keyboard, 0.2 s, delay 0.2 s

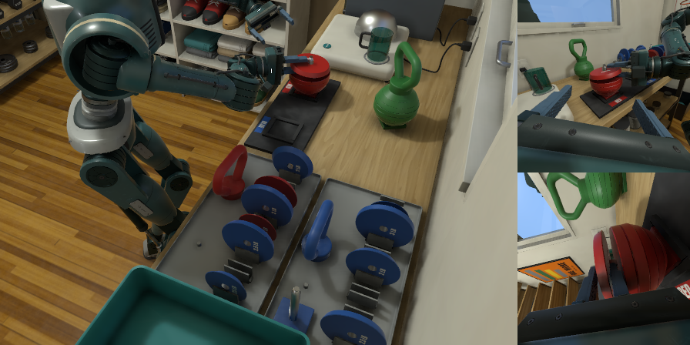R 140 752 1189, 98 3 19, -3 100 -1, 23. L 62 739 1376, 51 9 -86, -82 35 -45, 110. Base. Camera 1712, 0 72 69, 100 0 0

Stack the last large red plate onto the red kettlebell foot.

R> a32 f2 s8 k1 x1
